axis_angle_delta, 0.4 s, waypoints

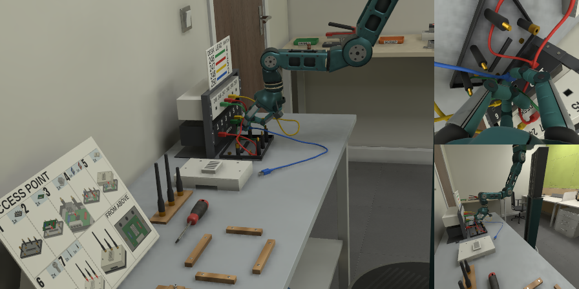R 488 286 876, 52 31 -79, 68 42 61, 23, tips 0 29 105, 14 8 150, -12 7 149. Base. Camera -857 1804 1556, 66 -67 -34, -73 -68 -8

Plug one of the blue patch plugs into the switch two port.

position: 3.1 1.2 -0.8; rotation: 0.07 -0.87 -0.49 0.1; gripper: 0.8; thumb: 0.0 0.0 0.0; index: -1.8 -1.0 -1.2; middle: 1.6 -1.0 -1.1
base: 0.0 0.0 0.0
